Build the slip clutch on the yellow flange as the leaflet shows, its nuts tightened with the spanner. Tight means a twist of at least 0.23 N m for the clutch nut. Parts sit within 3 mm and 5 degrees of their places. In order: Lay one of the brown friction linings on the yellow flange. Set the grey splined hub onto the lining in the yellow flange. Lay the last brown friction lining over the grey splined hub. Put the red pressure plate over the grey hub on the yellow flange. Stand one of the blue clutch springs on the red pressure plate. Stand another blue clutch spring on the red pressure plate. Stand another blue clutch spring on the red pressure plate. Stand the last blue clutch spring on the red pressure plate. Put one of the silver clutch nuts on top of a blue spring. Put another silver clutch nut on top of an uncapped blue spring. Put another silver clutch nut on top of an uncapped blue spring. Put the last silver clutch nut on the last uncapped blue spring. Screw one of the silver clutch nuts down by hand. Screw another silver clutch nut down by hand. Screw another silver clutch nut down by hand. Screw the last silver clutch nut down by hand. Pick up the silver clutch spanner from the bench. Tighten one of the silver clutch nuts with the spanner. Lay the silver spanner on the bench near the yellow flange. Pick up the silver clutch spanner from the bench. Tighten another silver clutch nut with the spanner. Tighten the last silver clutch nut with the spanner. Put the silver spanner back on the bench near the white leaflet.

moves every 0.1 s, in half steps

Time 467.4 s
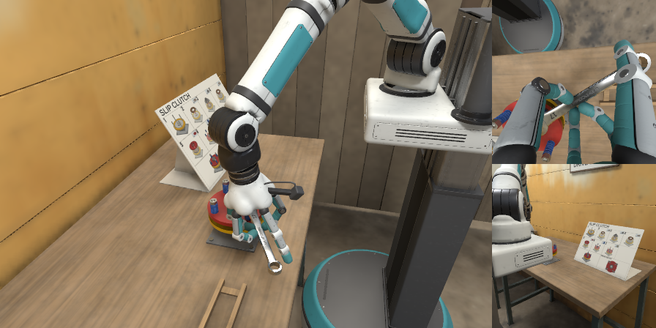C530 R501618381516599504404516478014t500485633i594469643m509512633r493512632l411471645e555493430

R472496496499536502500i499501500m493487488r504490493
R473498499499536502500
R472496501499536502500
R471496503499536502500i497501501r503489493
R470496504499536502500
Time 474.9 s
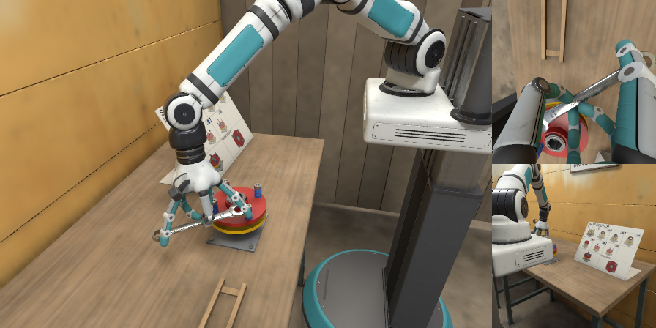C530 R471616388509598482458520589014t500484633i595469642m509512632r491512633l405469642e543500439

R503482499500490500500
R504482500499482502500
R510484499499472502500
R515486497500462500500
R519488494501452498500m501497499l499500500
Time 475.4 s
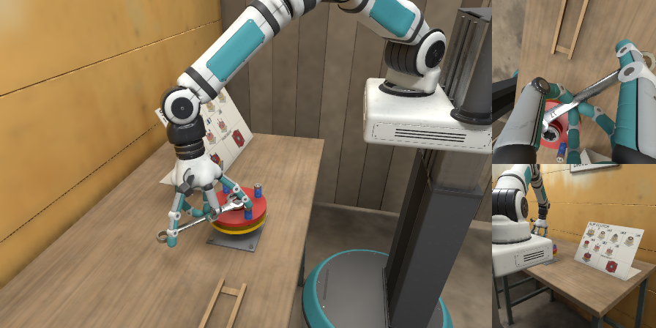C530 R473612387513598485437520575014t500484633i595470642m509512632r491512633l405469642e544499439

R522492494500446500500
R524494493500444500500
R526494494500442500500
R524496493500442500500
R523498492500442500500
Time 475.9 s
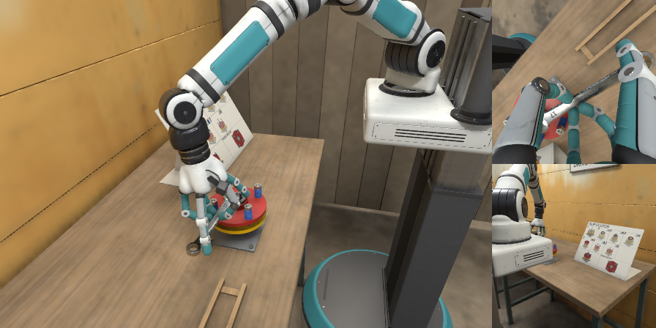C530 R479612385519598494407520532014t500484633i595470642m509512632r491512633l404469642e545501436

R524498493500442500500
R524498493500442500500
R524500493500442500500
R524504493500444500500
R522506494500450500500
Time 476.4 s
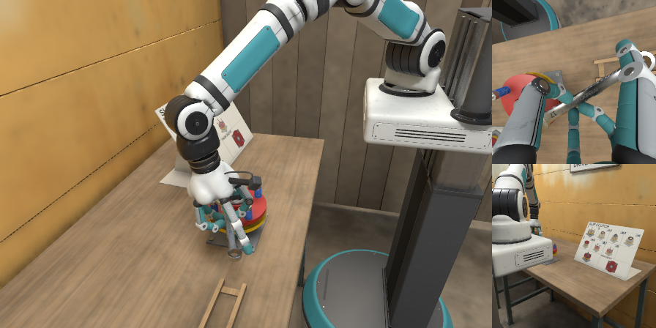C530 R485613383519598504404520479014t500484633i595470642m509512632r491512633l404469642e547501431

R519508494500458500500
R513508498500468500500
R509508500500478500500
R504510502500488500500
R502512505
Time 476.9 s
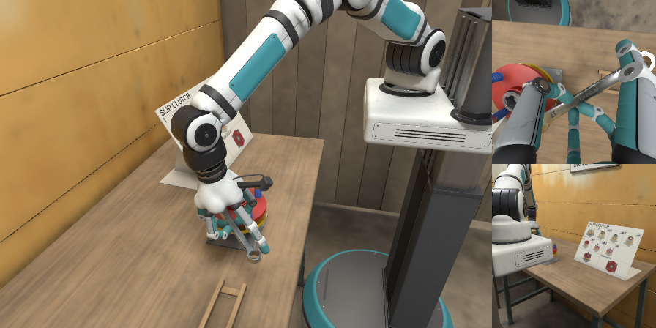C530 R487616382518598509412520458014t500484633i595470642m509512632r491512633l404469642e548502429

R501510507
R501506507
R502502505
hold
hold
hold
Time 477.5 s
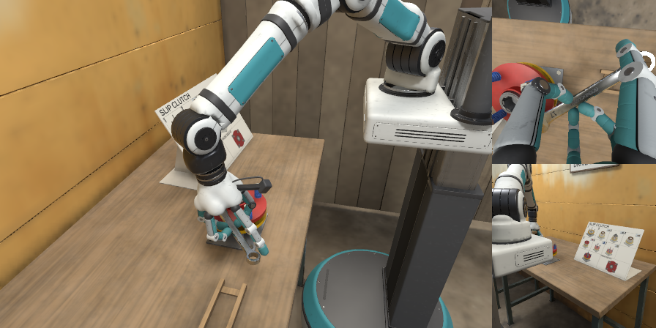C530 R487618383518598509411520458014t500484633i595470642m509512632r491512633l404469642e547503429

R503494504m501498500r500498500
R502492505504502497500
R501492507506504497500
R501496507506502497500
R499496506504502497500
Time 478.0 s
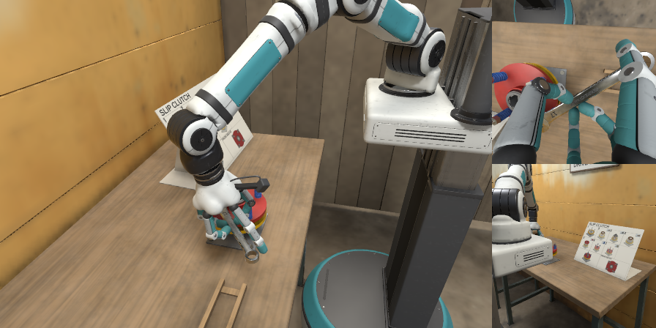C530 R487617385521597512411524460015t500484633i595470642m509512633r491513634l404469642e546505429

R495496502500506500500
R491496500500510500500
R492498498500510500500
R492498498500510500500
R492496498500512500500
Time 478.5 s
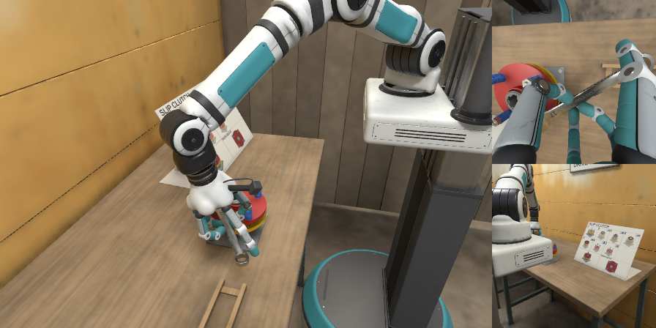C530 R484617384522597510408524469015t500484633i595470642m509512633r491513634l404469642e545507429

R490496497499512502500
R491498500499512502500
R491498500500512500500
R491498500500512500500
R491498500500512500500
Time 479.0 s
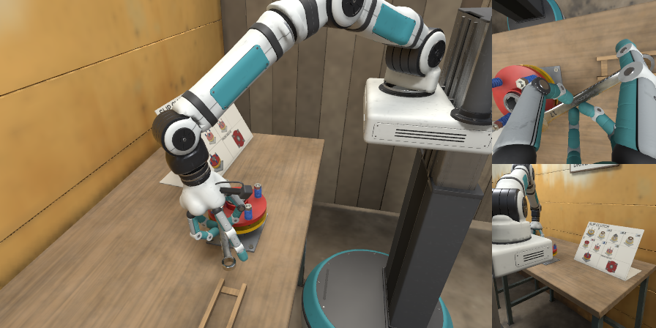C530 R481617383523597508405524480015t500484633i595470642m509513634r491513634l404469642e543510429

R491496500500512500500
R491496500500512500500
R492498502499514502500
R492496502499514502500
R492496502500512500500
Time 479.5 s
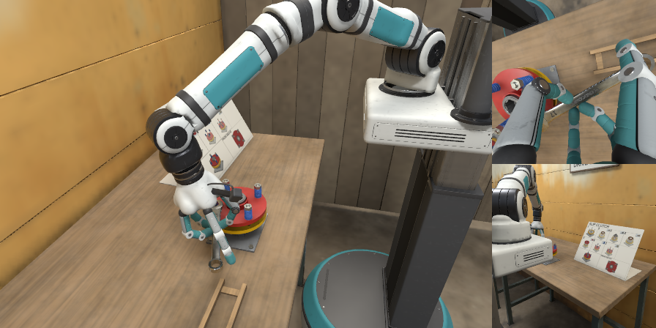C530 R478617383523597505403524492015t500484633i595470642m509513634r491513634l404469642e541512430

R490496501500512500500
R494498503500510500500t500505496m500496498r500497498
R500498504
R503498506497500501500
R502498508
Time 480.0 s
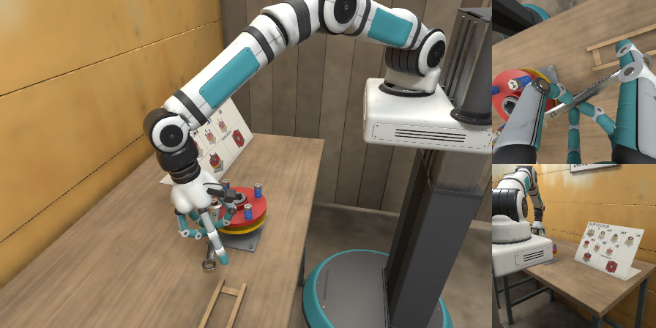C530 R476618384524597502403524497015t500484633i595470642m509512634r491512633l404469642e540513431

R501498510
R501498512498500499500
R501498512
R500498513497500501500
R500498509
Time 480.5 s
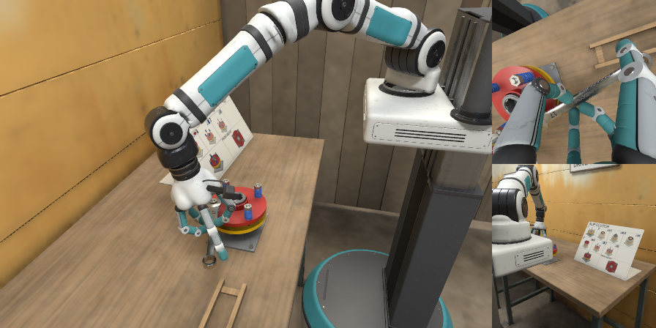C530 R476618387524597501403524497015t500484633i595470642m510512634r491512633l404469642e540512433

hold
hold
hold
R501494503t500507495i501499499m499495497r500496498l499499499
R500494504501502503500t500511492i502499499m497492494r502492495
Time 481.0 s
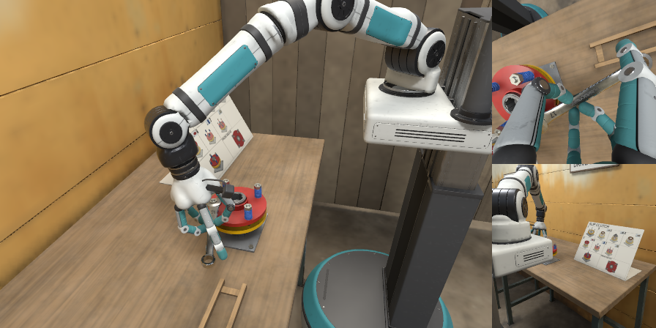C530 R475618387524597501403524497015t500484633i595469642m509512633r491512633l404469642e540512433

R501494503500502504500t500515487i500499500m494488490r505489491l501500500
R503496504500500504500t500516487i497501502l503501501
R498496504500506504500i495502503m494488490r505488491l505502502
R492496502500514504500t500516487i495502503l504502502
R485496503500522504500i496501502l503501502
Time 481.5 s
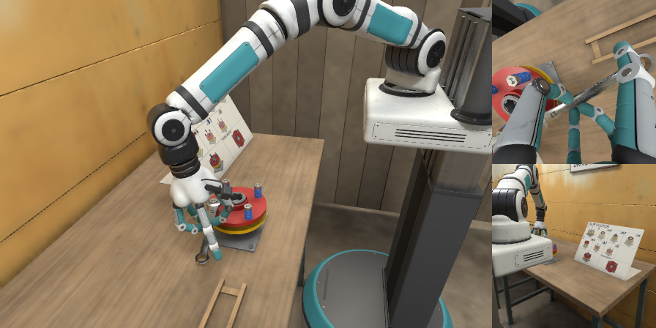C530 R474618387520598499402520505014t500485633i592470644m509512633r492512633l408471644e540510433

R481498506500528504500
R477498508500534504500
R476496510500536504500
R477496513502536505500
R477498513502538505500
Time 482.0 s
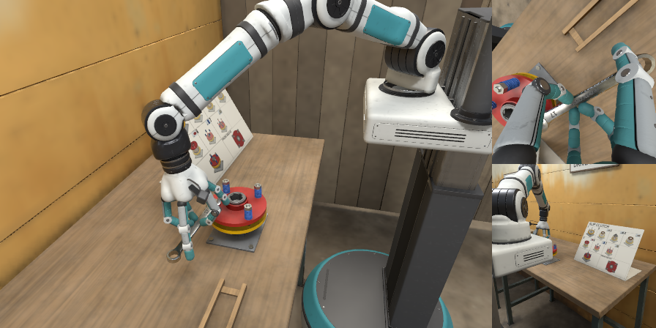C530 R467618388515599494408517537014t500485633i590470645m509512633r492512633l410471645e539511436

R478498515501538503500
R477496517501536503500
R479496518501536503500
R480496521501538503500
R481496522501538503500
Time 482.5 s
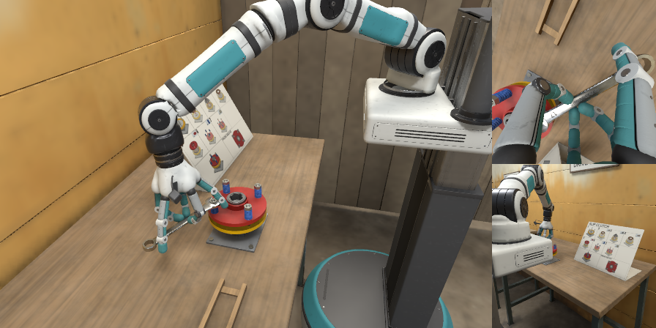C530 R460618392511599490427515567014t500485633i590470645m509512633r492512633l410471645e537512439

R483496523502538501500
R484496525500538500500
R486496526499536502500
R488496527501536503500i499501501m495487490l501500500
R489496528502536501500
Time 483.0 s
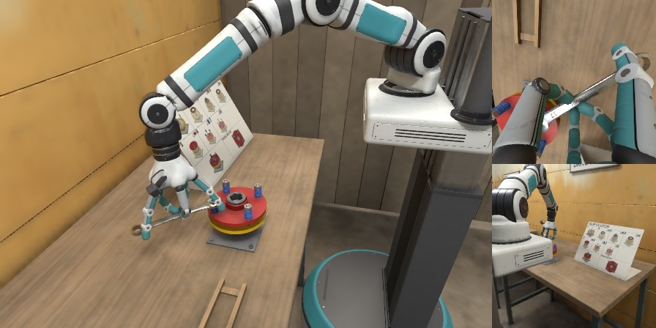C530 R456618397507599486454515588014t500485633i590471645m509512633r492512633l410471645e536510442

R491496529502534501500
R494494528502532501500
R497494523501524503500
R498494517499516502500
R501494512500508500500m495487489r503487491
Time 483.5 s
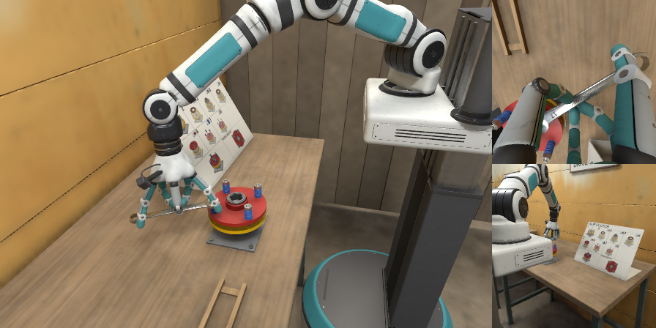C530 R454618402504599485475516596013t500485633i589471645m509512634r492512633l411471645e536508445

hold
R502496505502500501500
hold
R502496505
R501496510502506501500
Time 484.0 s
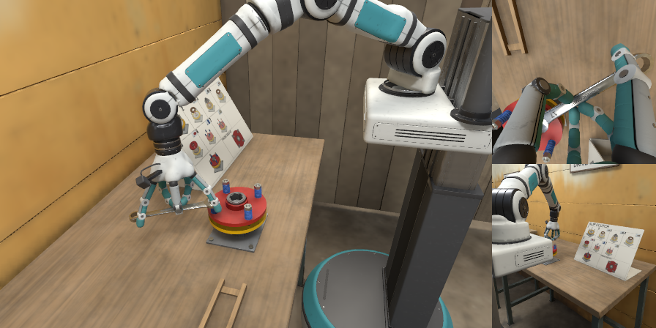C530 R454618402504599485476516596013t500485633i589471645m509512634r492512634l411471645e536508445

R500496513502512501500
R500496516502512501500
R500494516500512500500
R500494516500514500500
R502494517502514501500
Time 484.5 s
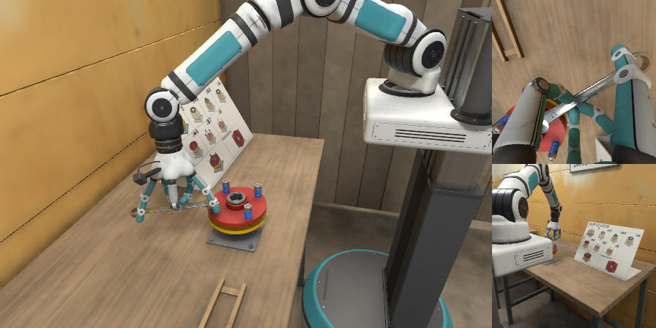C530 R454618404502599484489516598013t500485633i589471645m509512634r492512634l411471645e536507446

R502494517502514501500
R502496517502514501500
R502496517502514501500
R502496517502514501500
R502496517502514501500
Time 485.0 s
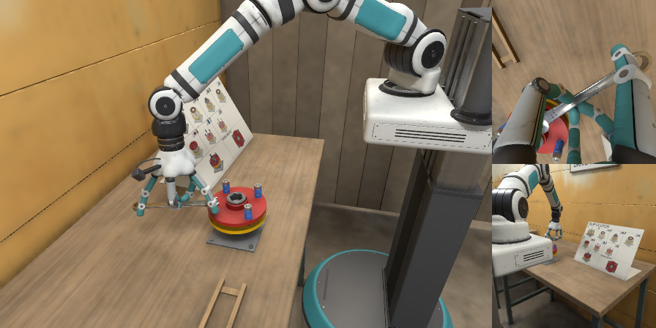C530 R453618407500599485501515599013t500485633i589471645m509512634r492512634l411471645e537505447

R504494518502514501500
R504494518502514501500
R504496518500514500500
R504496518500516500500m496486489r502487491
R506496519502516501500
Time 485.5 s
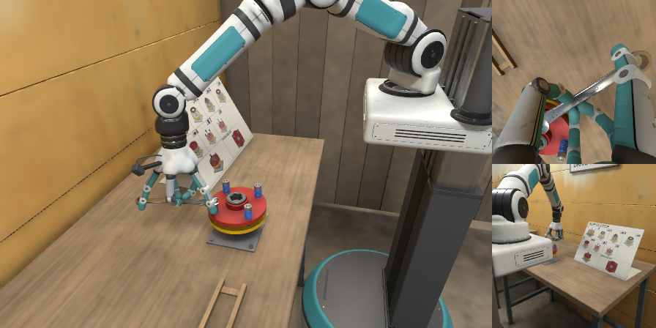C530 R454618410498599484514516598013t500484634i589471645m509511634r492512634l411471645e537503449

R506496519503514499500
R506494519503514499500
R506496519502514501500
R507496517502514501500
R507496517501516498500
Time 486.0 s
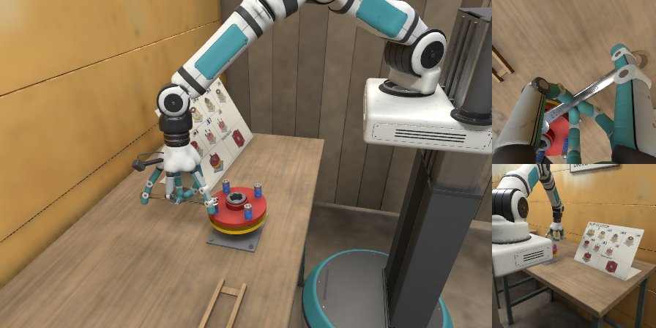C530 R454618412496599485526516595013t500484634i589471645m509511634r492511634l411471645e538500450

R507496520501516498500
R507496520502514501500m496487488r500487491
R508494518502514501500
R508496518503514499500
R508496518501514498500
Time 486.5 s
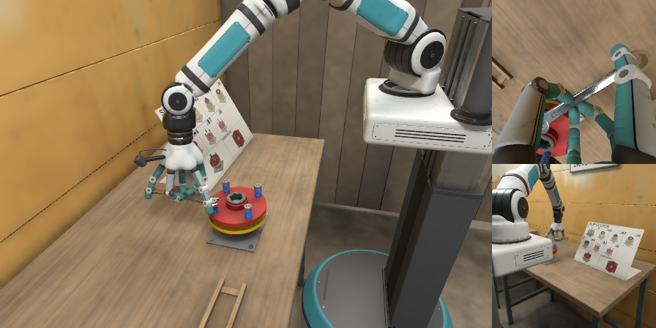C530 R455618415494599486538516591013t500484634i589471645m509511634r492511634l411471645e539498451

R508496518501516498500
R510496519503516499500
R510496519503516499500
R511496517503514499500
hold
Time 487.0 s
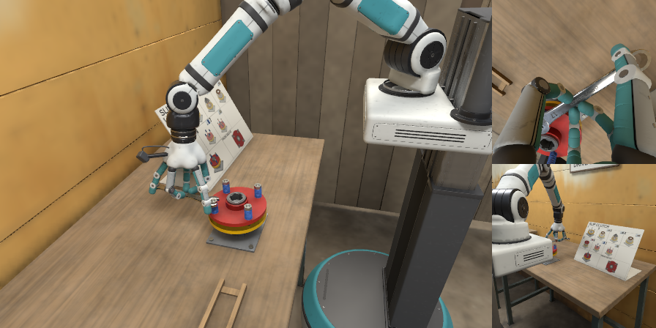C530 R456618417492599487549516586013t500484634i589471645m509511634r492511634l411471645e540497452

R504496502500500500500
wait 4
Rr499487492
hold
Rt501514489m497489490r497489494
Rt500511491i499500500m499491492r496491495
Rt500510493m499492493r496493497
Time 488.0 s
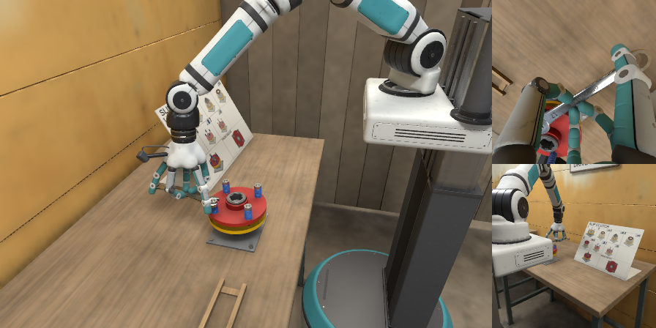C530 R456618417492599486548516586014t500484634i589471645m509511634r492512634l411471645e540497452

R504496505498502499500t500509494m499493494r497494497
R502496501497492501500t500508495m499494495r497495498
R497496496496480503500t500507495i501500500m499495496r498495498
R497496496497480501500r498496498
R496496498m499496496
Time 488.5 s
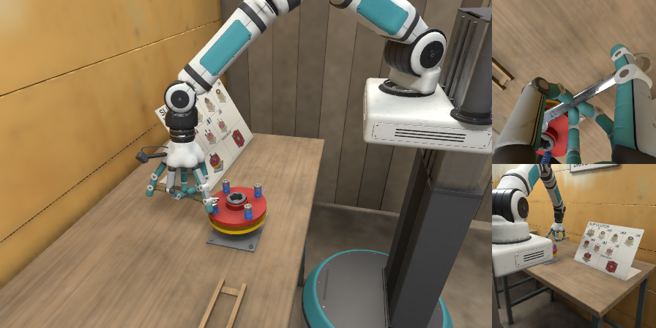C530 R455618416493598483539519590014t500484634i589471645m509512633r491511634l411471645e539498452

R496496500499498502500t500506496i501500499m500496497l499500500
R495496502i502499499r499497498l498500499
R492496502i503499498l498499499
R491498504l497499499
R491498504i503499498r500497499l497499499
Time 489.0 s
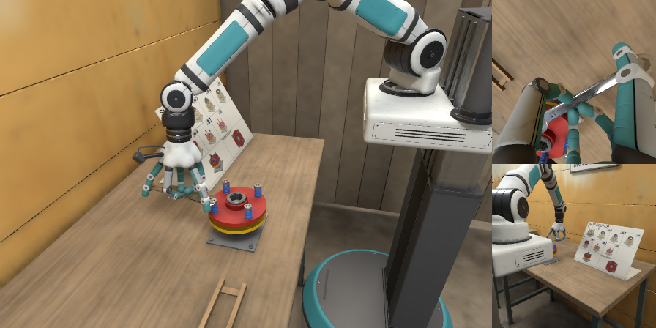C530 R453618416493598482538519591014t500484634i591471644m508512633r490512633l409470644e538499452

R492496502
R495496502i502499499l499500499
Rl499500499
Ri501499499
hold
hold
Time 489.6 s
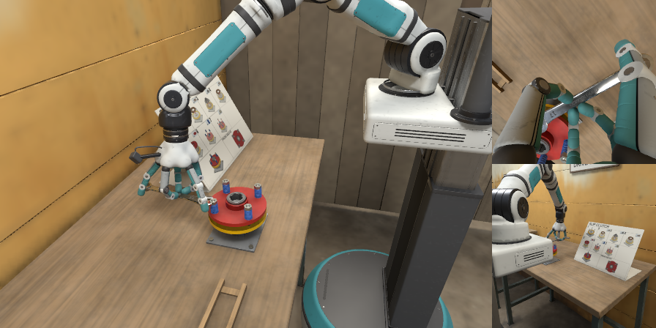C530 R451618416493598482538519591014t500484634i594469642m508512633r490512633l406470642e538500452

R501496503
R496496503
R494496503
R492496502
R492492502i501500500m500497499l499500500
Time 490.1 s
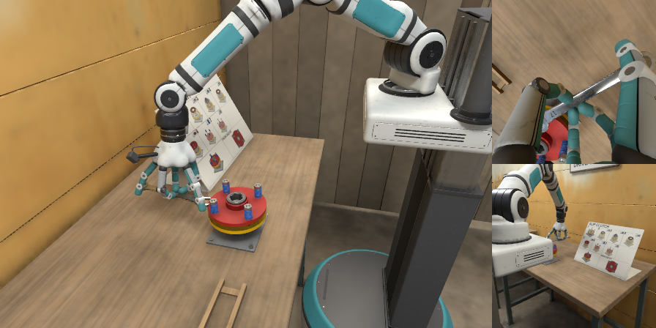C530 R449618416493598482538519591014t500484634i594469642m509511633r491512633l406470642e537501452

R495488502
R499484502
R499480502
R499482502500494500500
R500488504500486500500
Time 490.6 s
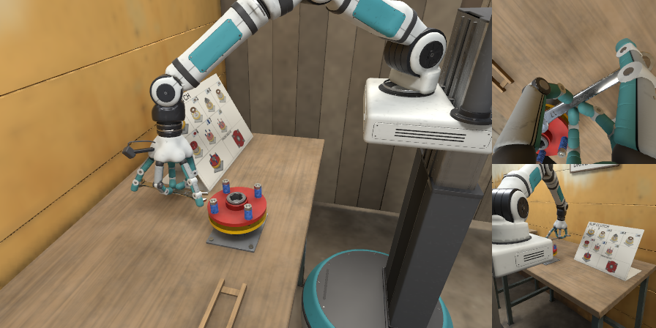C530 R448614416493598482535519592014t500484634i595469642m509512633r491512633l405469642e537501453

R502492505500478500500
R502494505500472500500
R501494507500468500500
R501494507500466500500
R501494507500466500500
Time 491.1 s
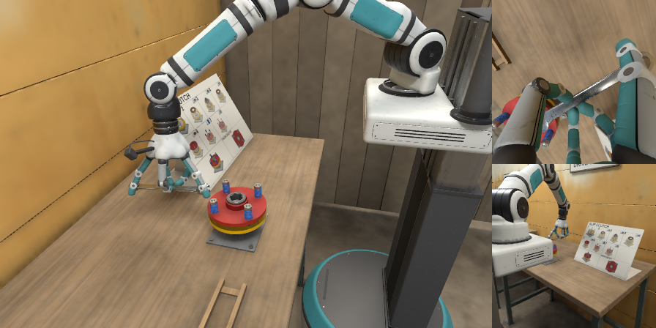C530 R448613418499598481508519598014t500484634i595469642m509512633r491512633l405469642e536503454

R502494505500466500500
R503496506500468500500
R502494505500468500500
R503494506500466500500
R503496506502466501500
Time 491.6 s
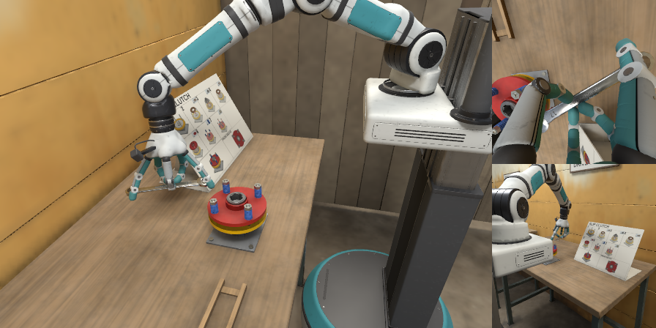C530 R448613419505598482476518595014t500484634i595469642m509512633r491512633l405469642e534506454

R503496506502468501500
R502496505500468500500
R502496505500466500500
R503496506502466501500
R504496505502466501500
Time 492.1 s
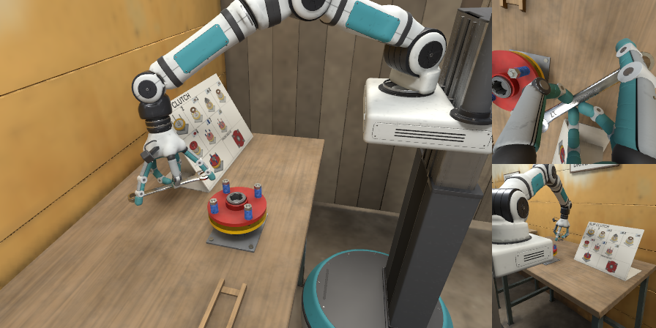C530 R448613421509599486448517583014t500484634i595469642m509512633r491512633l405469642e533509454

R504496505500468500500
R503496506500468500500
R503496506501466503500
R503496506501466503500
R504498505500468500500
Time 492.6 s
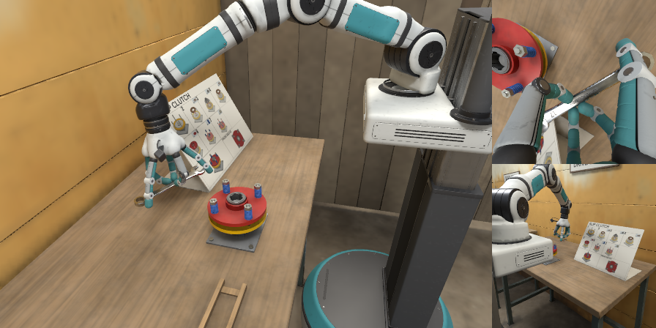C530 R448612422512599490424516563014t500484634i595469642m509512633r491512633l405469642e532511453

R504498505500468500500
R503498506502466501500
R503496506502466501500
R506498506500468500500
R506498506499470502500
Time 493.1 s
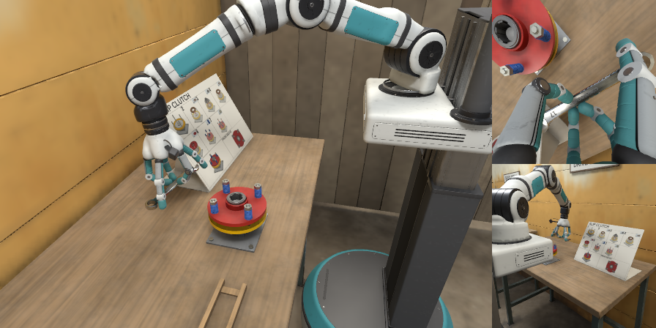C530 R449613423515599494408516537014t500484634i595469642m509512633r491512633l405469642e531513452

R504498505499476502500
R504496502500484500500
hold
hold
hold
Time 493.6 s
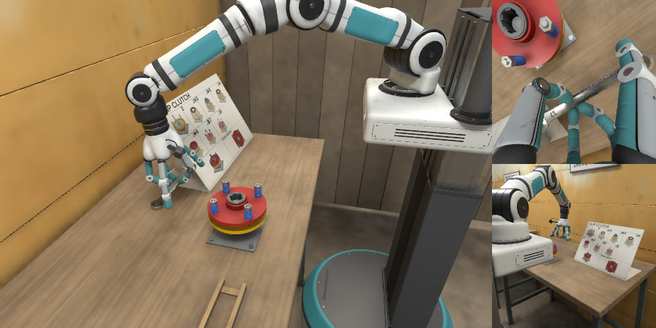C530 R449613423515599496405516527014t500484634i595469642m509512633r491512633l405469642e531513452

B503502500
B509508500
B518517501
B527525501
B534531501
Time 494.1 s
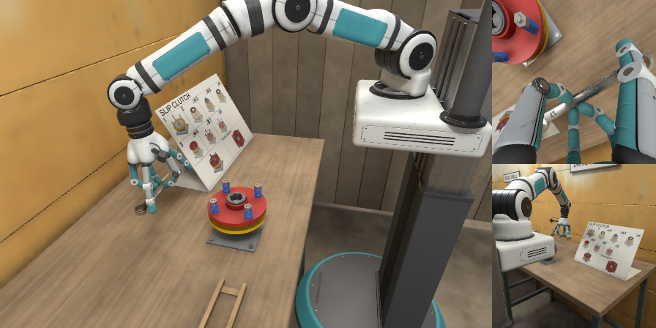C530 R438613418515599496405515527014t500484634i595469642m509512633r491512633l405469642e522514448

B540536501
B544540501
Rt500506495m501498499 B546542502
B546542502
B544540501
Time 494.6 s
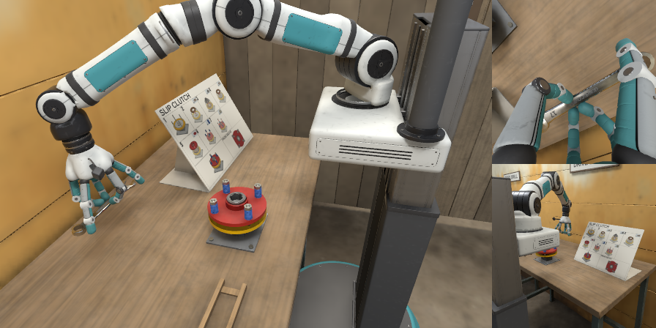C530 R408613403515599496405516527014t500484634i595469642m509512633r491512633l405469642e493513433

B540537501
B535532501
B528525501
B520518501
B512510500
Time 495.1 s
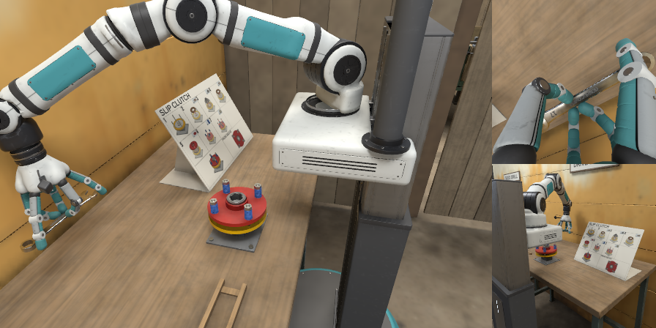C530 R389613393515599496405516526014t500484634i595469642m509512633r491512633l405469642e473512423

hold
hold
hold
hold
hold
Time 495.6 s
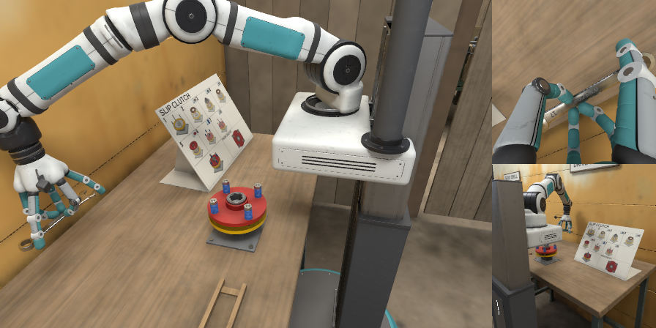C530 R389613393515599496405516526014t500484634i595469642m509512633r491512633l405469642e471513423

hold
hold
hold
R507498517
R510500533
R514502551
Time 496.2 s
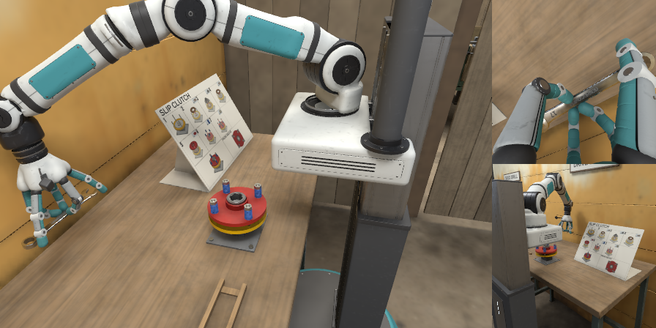C530 R390613396515599496405516526014t500484634i595469642m509512633r491512633l405469642e471511424

R516504563
R518508580
R521510591501500503500
R525512600
R525512605501500503500
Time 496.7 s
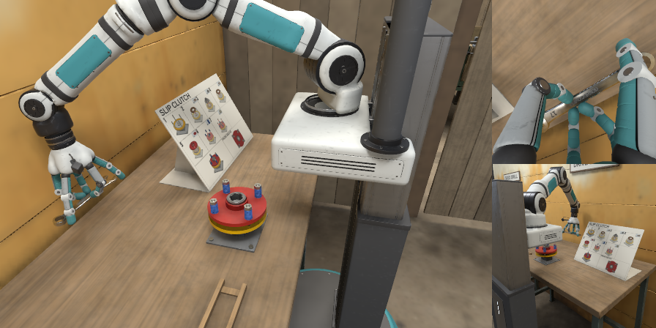C530 R394617418514599496405514526014t500484634i595469642m509512633r491512633l405469642e473503434

R525512605
R525514605502502501500
R525514605502502501500
R525514605501500503500
R528514604501500503500
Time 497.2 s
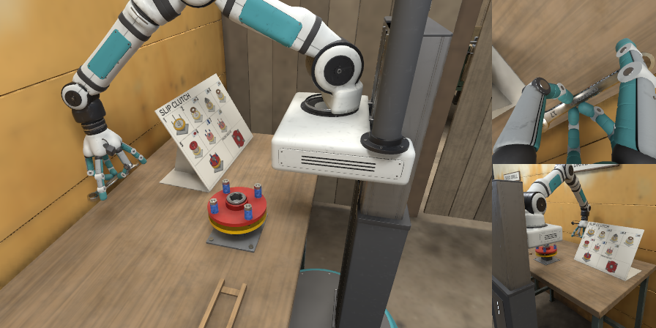C530 R400621447512599496405512527014t500484634i595469642m509512633r491512633l405469642e475499448

R528514604
R528514604502500501500
R525516605503500504500
R527516606
R528514604
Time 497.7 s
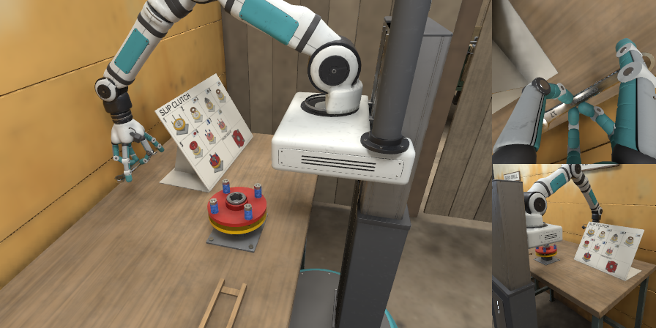C530 R406626476510599497404510528014t500484634i595469642m509512633r491512633l405469642e477498461

R528514604501500503500
R526514603
R525514605
R525514605501500503500
R525516600503500504500
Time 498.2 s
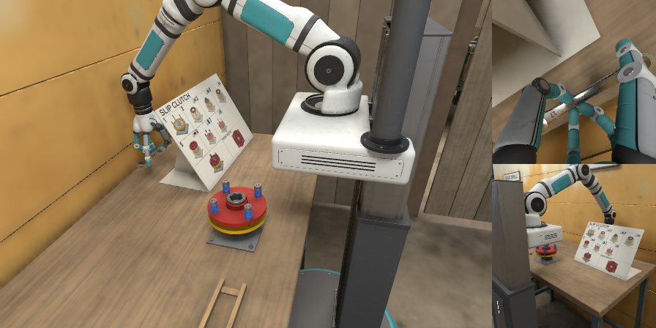C530 R413631504508600497404509527014t500484634i595469642m509512633r491512633l405469642e479502476

R524518595
R519528578
R515536560502500501500
R508538536
R505534516501500503500
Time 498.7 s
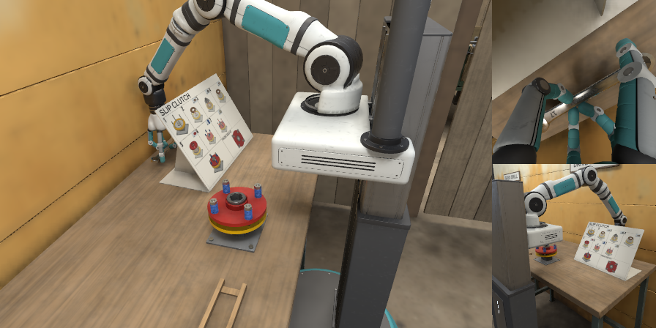C530 R417640523507600498404507527014t500484634i595469642m509512633r491512633l405469642e480510486

R503526504
R503518499
R503510499
R503508499
R502506501
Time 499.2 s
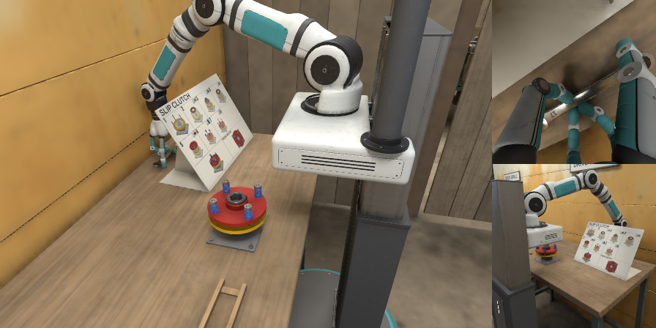C530 R417645524506600498404506527014t500484634i595469642m509512633r491512633l405469642e479514487

R502506501
hold
hold
R502498501500500500500
hold
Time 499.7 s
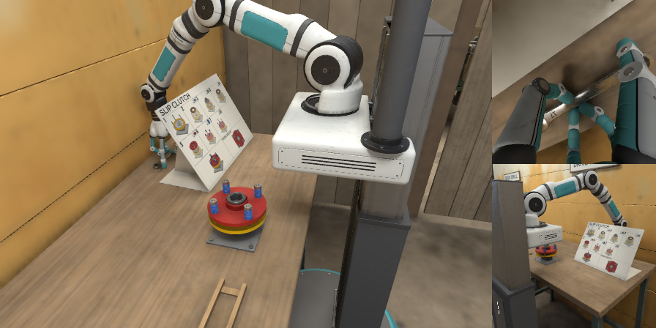C530 R417645524507600498404507528014t500485633i596469641m509512633r491512634l404469642e478514487

hold
hold
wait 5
R502498501500500500500t500503498m500499499r500499499
Rt500499500i500500501m500501500r500500501
Ri499500500r500501500
